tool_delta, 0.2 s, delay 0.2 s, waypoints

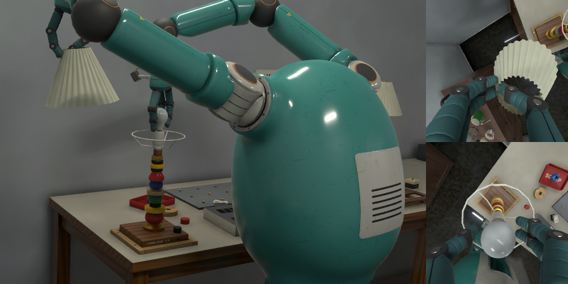R -124 279 1617, 0 100 0, 23 0 97, 59, tips 0 -39 146, 12 38 147, -12 38 147. L -336 99 1445, -21 98 -3, 97 22 9, 0, tips 0 8 145, 12 -6 147, -12 -7 147. Base. Camera 601, 1 19 98, 100 -7 0

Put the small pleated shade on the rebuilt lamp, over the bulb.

R496504436500500500501t500499500i500500500m500500500 L500500500500500501500t500493497i500507497m500505498 B500500500
